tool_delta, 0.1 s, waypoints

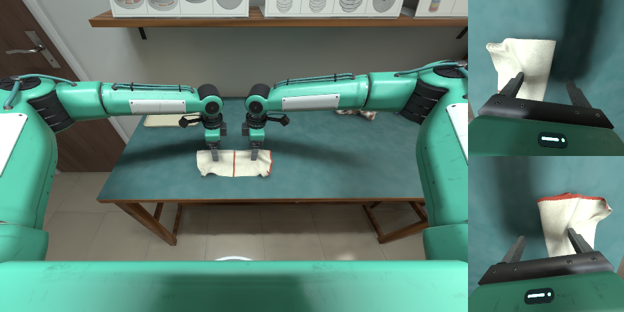R 73 476 436, 0 100 1, 2 1 -100, 90. L -69 475 433, 1 100 0, -3 0 100, 90. Base. Head 0 50. Camera 1285, 0 77 64, 100 0 0

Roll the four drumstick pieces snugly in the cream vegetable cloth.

R500498502500500501500 L500502502500500500499 B500500500 E500499
